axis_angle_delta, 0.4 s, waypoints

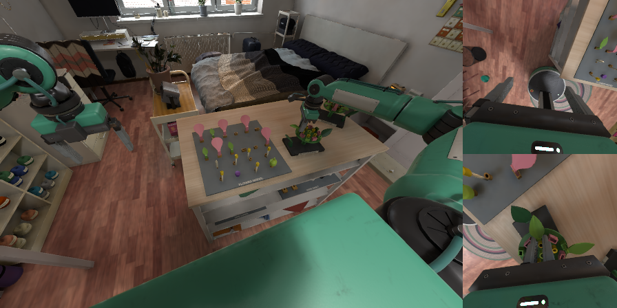R 553 -551 959, 0 0 -100, 88 -47 0, 10. L 502 192 1142, 0 0 -100, 0 -100 0, 110. Base. Camera 135 -19 1448, 60 -24 -76, -36 -93 1

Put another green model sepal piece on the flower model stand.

right position: 0.0 -0.1 -0.1; rotation: -0.70 -0.72 0.02 0.1; gripper: 2.2
left position: 0.0 0.0 0.0; rotation: -0.79 0.61 -0.05 0.1
base: 0.0 0.0 0.0
